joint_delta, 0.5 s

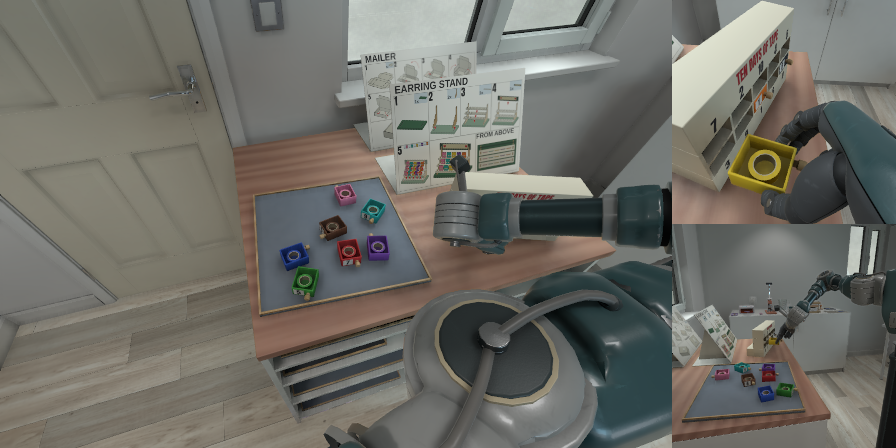R joints 75 126 -109 132 -145 88 -7, 145 -584 921, 31 -40 -86, -79 -61 0, 43, tips 15 19 124, 23 77 126, 6 77 125, -10 43 56, -22 42 51. Torso joints 701. Base. Head -50 48. Camera 99 -68 1421, 43 -51 -74, -77 -64 0

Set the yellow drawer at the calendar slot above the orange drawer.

R500497501502501505502485t502520496i499489498m500490498r500499500l501499501 B434444465
